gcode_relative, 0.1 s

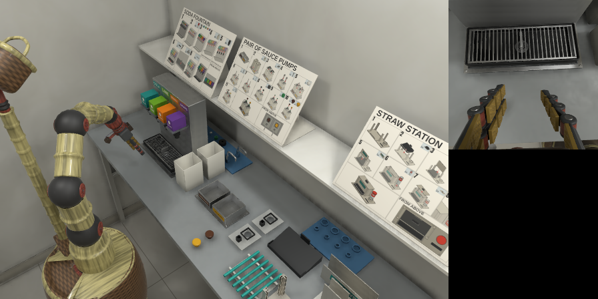R 467 410 130, 38 -2 -92, -3 -100 1, 60. Base. Camera -106 -1032 1398, 47 60 -65, 78 -63 -2

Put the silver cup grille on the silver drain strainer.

G91 G1 X-0.2 Y-0.2 Z0.3
